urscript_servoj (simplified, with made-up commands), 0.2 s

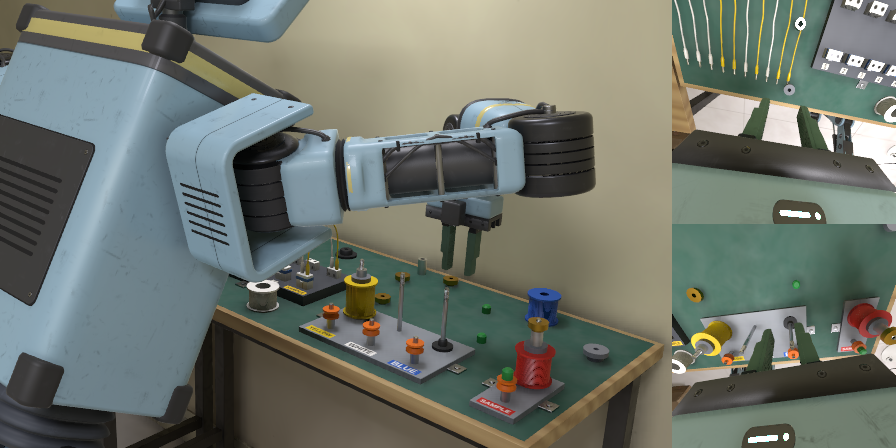R joints 132 52 -107 111 -84 81 -129, 479 -254 140, 0 1 -100, 12 -99 -1, 30. L joints 132 82 -100 132 94 -92 50, 360 365 161, -1 0 -100, 0 -100 0, 39. Torso joints 395. Base. Camera -593 -968 605, 70 64 -30, 68 -73 3
right: servoj([2.2994, 0.9030, -1.8733, 1.9337, -1.4594, 1.4101, -2.2592])
right: rq_move(186)
left: servoj([2.2970, 1.4366, -1.7445, 2.3023, 1.6405, -1.6049, 0.8648])
left: rq_move(164)
set_torso([0.395])
set_base([0.000, 0.000, 0.0000])

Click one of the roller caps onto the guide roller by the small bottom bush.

right: servoj([2.2205, 0.8855, -1.8888, 1.8086, -1.5132, 1.3569, -2.3932])
set_base([0.000, 0.000, 0.0001])
